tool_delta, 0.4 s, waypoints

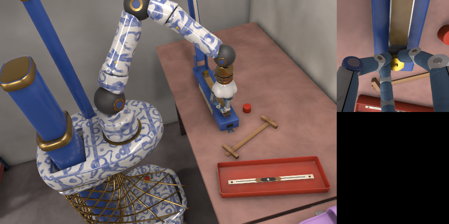R 107 802 781, -1 100 0, 97 1 -23, 11, tips 0 -11 145, 16 8 143, -8 -10 139. Camera 1662, -10 71 70, 99 15 0

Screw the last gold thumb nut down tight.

R500506500499501519498t500520488i478488487m524500486
